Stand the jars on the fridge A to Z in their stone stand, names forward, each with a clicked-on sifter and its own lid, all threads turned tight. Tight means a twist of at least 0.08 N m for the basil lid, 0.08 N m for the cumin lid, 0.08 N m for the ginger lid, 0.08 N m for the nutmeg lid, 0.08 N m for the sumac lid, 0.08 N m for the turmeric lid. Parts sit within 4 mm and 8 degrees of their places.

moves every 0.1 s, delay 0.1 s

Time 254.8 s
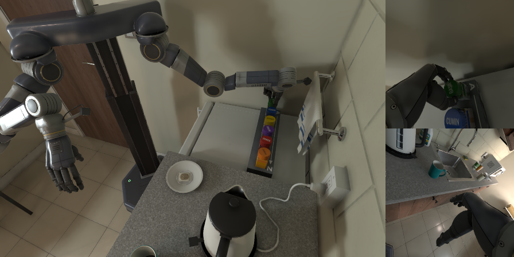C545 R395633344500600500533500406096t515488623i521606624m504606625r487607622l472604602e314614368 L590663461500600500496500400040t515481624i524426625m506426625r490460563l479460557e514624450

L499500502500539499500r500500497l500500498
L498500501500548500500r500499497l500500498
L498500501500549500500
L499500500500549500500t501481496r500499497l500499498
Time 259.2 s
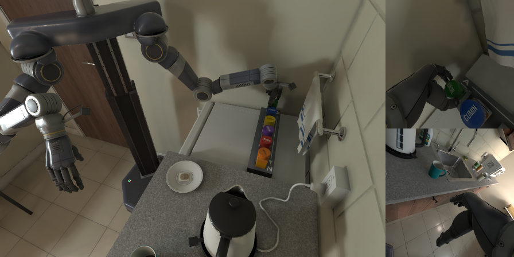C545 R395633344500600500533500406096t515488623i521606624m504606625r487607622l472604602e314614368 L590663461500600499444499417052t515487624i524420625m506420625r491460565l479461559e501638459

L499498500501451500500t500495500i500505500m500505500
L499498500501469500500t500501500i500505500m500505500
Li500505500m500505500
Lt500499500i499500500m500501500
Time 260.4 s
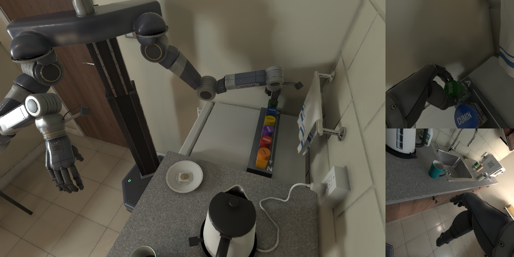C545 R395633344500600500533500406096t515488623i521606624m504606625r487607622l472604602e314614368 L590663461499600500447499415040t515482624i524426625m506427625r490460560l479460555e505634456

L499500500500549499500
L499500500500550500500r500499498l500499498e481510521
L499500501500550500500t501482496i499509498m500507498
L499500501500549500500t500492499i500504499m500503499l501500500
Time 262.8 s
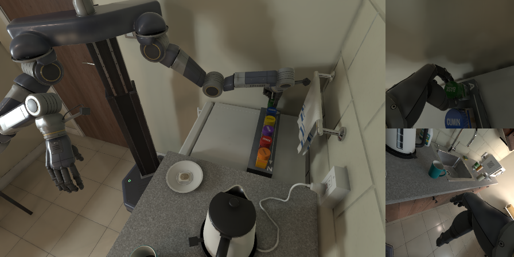C545 R395633344500600500533500406096t515488623i521606624m504606625r487607622l472604602e314614368 L590663461500600500492500400042t515485625i524428626m506427625r490460566l479461559e513626451

L499501501500539500500t501482497i499509498m499509497
L498500501500547500500t500486497i499508498r500500497l501500498
L498500501500548500500t501485497i499508498r500500497l501499498e470525524
L498500501500548500500m500508498l501499498
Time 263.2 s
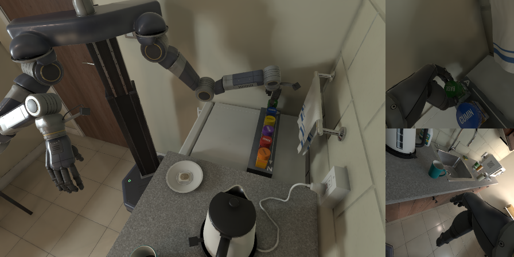C545 R395633344500600500533500406096t515488623i521606624m504606625r487607622l472604602e314614368 L591664461499600500440500420040t515483624i524428625m506428625r490460562l479460556e503636457

L498500501500548500500t500485498r500500497l500500498
L499500501499548499500l500500498
L498500501499546499500t497485498r500499497l500500498
L498500501500538499500
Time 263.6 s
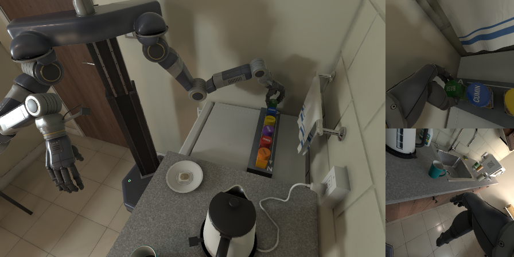C545 R395633344500600500533500406096t515488623i521606624m504606625r487607622l472604602e314614368 L591664461500600500402500479040t518483624i523428625m506428625r490460559l479460553e494642465

L499500501500527500500t492486497m501507498r500499498l500499498
L499500501500515500500t488486497r500499498e501497509
hold
hold
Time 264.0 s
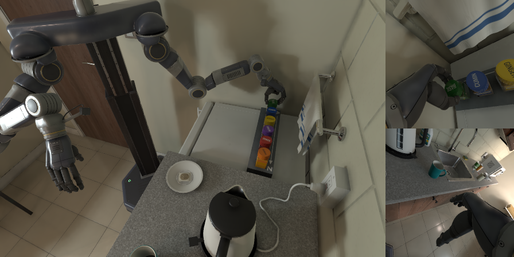C545 R395633344500600500533500406096t515488623i521606624m504606625r487607622l472604602e314614368 L591664461500600501401500511039t520483624i523427625m505430625r490459556l478459551e493641470

Lt492487498m501505499r500499500
L498499500t495494499i500504499m501502499
L498498500t501500500i500499500m500500499r500501500
Lt500502500i500499500m500499500r500501500
L498496500t500501500
L494489499t499501500i500499500m500498500
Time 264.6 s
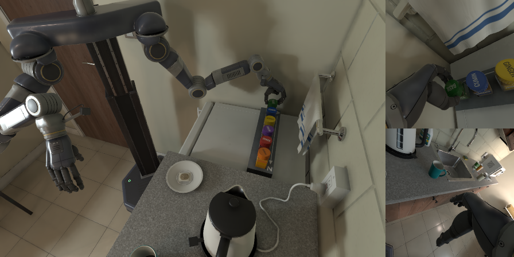C545 R395633344500600500533500406096t515488623i521606624m504606625r487607622l472604602e314614368 L591664461500600500401500511042t520484625i523425625m505428624r490459556l478459551e493641470

L487481497t500503500i500497500m500496500
L470479492t500504500i500496500
L454481486t500502500m500498500
L444484482i500499500m500500499r500500501l500500501
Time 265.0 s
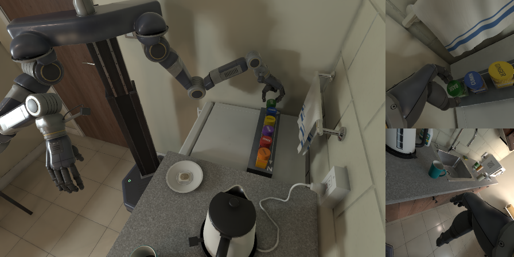C545 R396633344500600500533500406096t515488623i521606624m504606625r487607622l472604602e314614368 L585657459501600500401501512050t520487625i523422625m505422625r490459556l478459551e491643470

L443486481t498499500m500498500r500502503l500501503
L448489482t497498500m501498500r500501506
L456492485t497499500l501502505
L468494490t498499500r500501503l500500503
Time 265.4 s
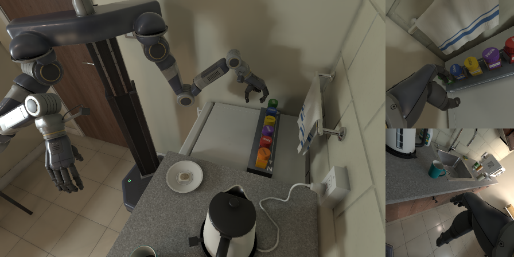C545 R395633344500600500533500406096t515488623i521606624m504606625r487607622l472604602e314614368 L561651451501600500401501512050t518487625i523421625m506422625r490460560l478460553e477650465

L479496493t498499500r500500502l500500503
L488498497r500500502l500500502
L495499499t499500500m500499501
L498499500r500500502l500500501
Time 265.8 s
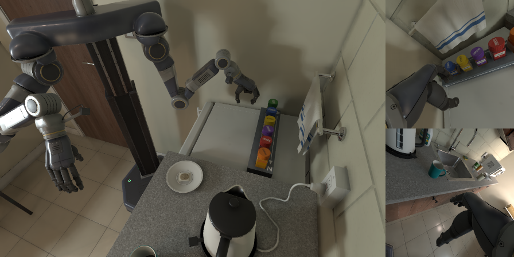C545 R395633344500600500533500406096t515488623i521606624m504606625r487607622l472604602e314614368 L551649448501600500401501512049t515486625i523421625m506421625r490460563l478460557e471652463

Ll501500501e502499504
Lr500499502l501501501
hold
hold
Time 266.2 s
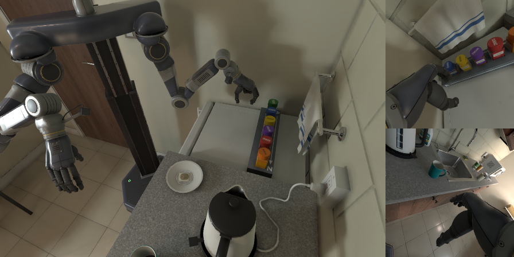C545 R395633344500600500533500406096t515488623i521606624m504606625r487607622l472604602e314614368 L551649447500600500401500512050t515486625i523421625m506420626r490460566l479461559e471652464

hold
hold
hold
hold
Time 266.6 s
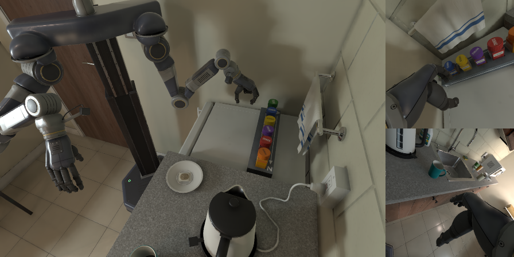C545 R395633344500600500533500406096t515488623i521606624m504606625r487607622l472604602e314614368 L551649447500600500401500512050t515486625i523421625m506420626r491460566l479461559e471652464

hold
hold
hold
hold
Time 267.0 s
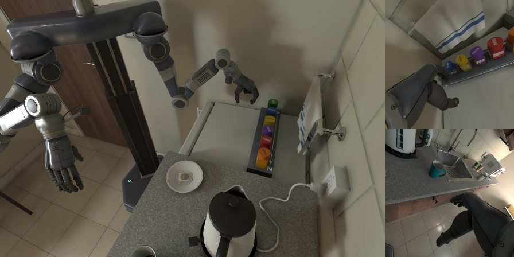C545 R395633344500600500533500406096t515488623i521606624m504606625r487607622l472604602e314614368 L551649447500600500401500512050t515486625i523421625m506420626r491460566l479461559e471652464

done
